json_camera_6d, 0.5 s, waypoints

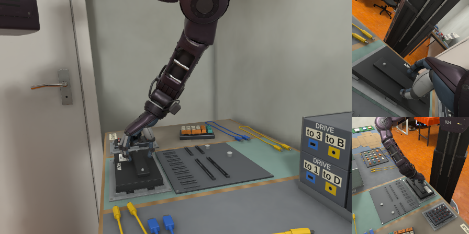R -97 103 680, 5 98 21, -97 10 -22, 43, tips 13 12 104, 20 67 105, 6 68 105, -8 34 49, -19 34 45. Base. Camera 290, -5 -97 -22
{"arm": {"position": [-0.097, 0.103, 0.680], "rotation": [0.237, 0.192, -0.952, -0.970, 0.098, -0.222], "gripper": 0.043, "thumb": [0.013, 0.012, 0.104], "index": [0.020, 0.067, 0.105], "middle": [0.006, 0.068, 0.105], "ring": [-0.008, 0.034, 0.049], "little": [-0.019, 0.034, 0.045]}, "base": [0.000, 0.000, 0.000]}

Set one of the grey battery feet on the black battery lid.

{"arm": {"position": [-0.097, 0.088, 0.675], "rotation": [0.237, 0.193, -0.952, -0.970, 0.097, -0.222], "gripper": 0.040, "thumb": [0.013, 0.013, 0.104], "index": [0.020, 0.066, 0.105], "middle": [0.006, 0.066, 0.105], "ring": [-0.008, 0.035, 0.055], "little": [-0.018, 0.034, 0.048]}, "base": [0.000, 0.000, 0.000]}
